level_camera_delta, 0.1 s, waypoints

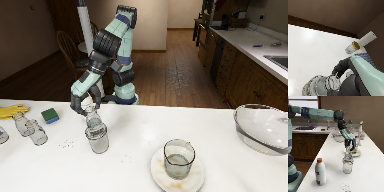R -204 338 438, 0 100 2, -79 1 -62, 34, tips 16 21 124, 24 70 125, 6 71 125, -10 43 56, -22 42 51. Camera 554, -1 55 84, 100 3 0

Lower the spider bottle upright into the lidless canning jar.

R500565500498499500486t502523494i499488497m500489497r500500500l500500500
